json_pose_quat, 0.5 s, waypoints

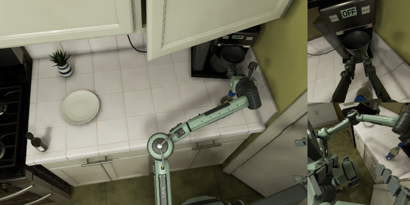R 277 -202 335, 29 71 -64, 82 -54 -22, 116. L 687 -189 216, 79 -19 -58, -24 -97 0, 20. Camera 156 268 1108, 45 -10 -89, -19 -98 2
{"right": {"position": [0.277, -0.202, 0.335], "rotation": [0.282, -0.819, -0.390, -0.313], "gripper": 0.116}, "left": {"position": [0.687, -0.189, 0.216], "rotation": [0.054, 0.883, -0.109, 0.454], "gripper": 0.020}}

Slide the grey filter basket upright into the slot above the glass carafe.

{"left": {"position": [0.743, -0.203, 0.216], "rotation": [0.055, 0.881, -0.109, 0.457], "gripper": 0.000}}
